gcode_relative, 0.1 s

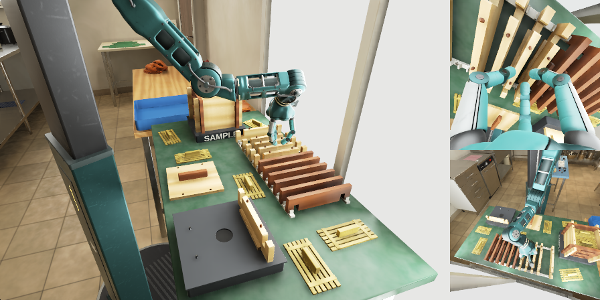R 470 -255 90, -1 0 -100, -46 -89 1, 25, tips 0 -27 152, 15 9 153, -15 9 153. Base. Camera -263 -769 562, 58 64 -50, 73 -68 -2

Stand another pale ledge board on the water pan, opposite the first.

G91 G1 X0.4 Y0.6 Z-0.3
